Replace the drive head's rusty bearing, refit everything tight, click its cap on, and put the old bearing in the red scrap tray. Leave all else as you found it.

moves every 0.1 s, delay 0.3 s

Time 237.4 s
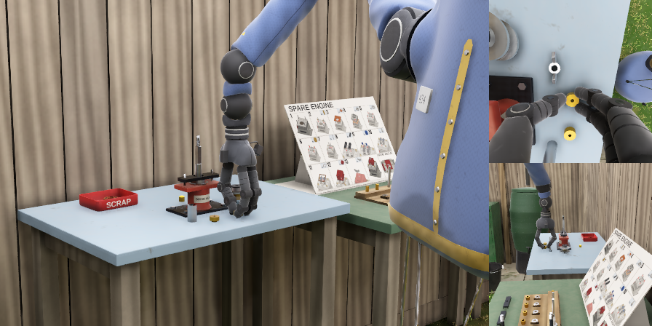C511 R498622743502600497565497424014t500481676i515516678m485519678e567452756

R501497500t500507498i500496499
R500485501
R497471504m500492497
R491461512t500507497
R484458521i500496498e502480489
R479458528t500508497i500495498e498484490
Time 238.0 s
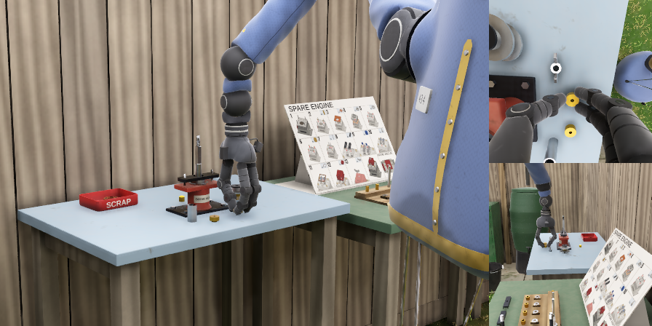C511 R497619744502600497565497424014t500481677i515516678m485519678e568450756

R476462530
R476464532m500492497
R478468530
R483480523
R488494516
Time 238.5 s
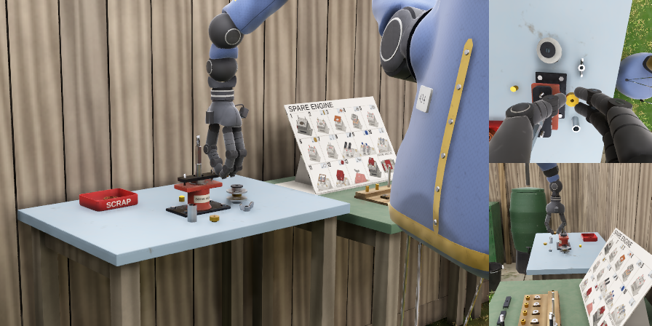C511 R487598757502600497565496424013t500481676i515516677m485518678e570439750

R494506508
R499511503
R501509500
R501504499
hold
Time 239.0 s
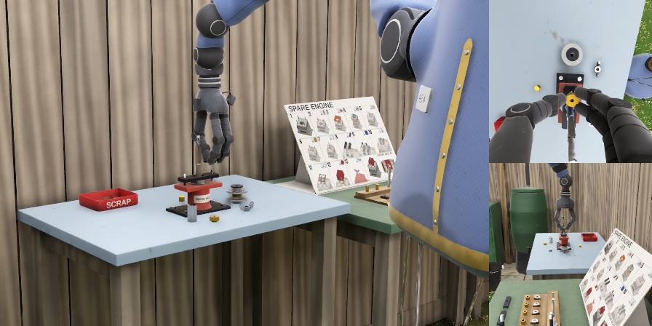C511 R480593767502600497565496424013t500481676i515516677m485518678e567439749

hold
hold
R501499500
R502499499499500500500
R502500499
R502501499
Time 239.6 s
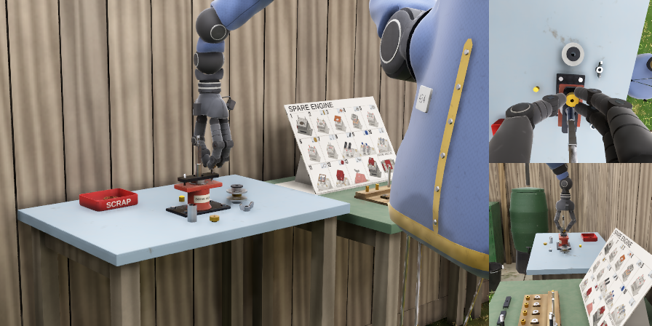C511 R480596767502600497565497424013t500481676i515516677m485518678e566441750

R501503499500500501500
R501503499
R501502499
R501502499
R501502499
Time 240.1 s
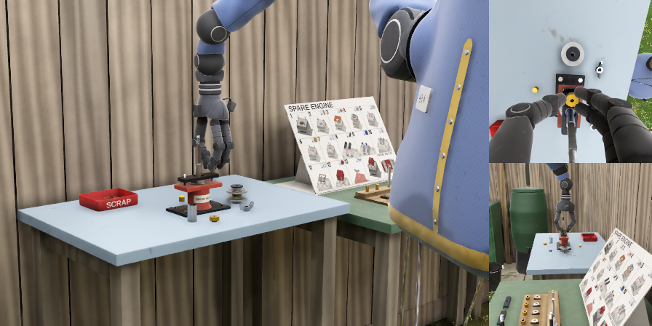C511 R480597767501600496565496424013t500481676i515516677m485518678e566442751

hold
R501498499
hold
hold
hold
hold
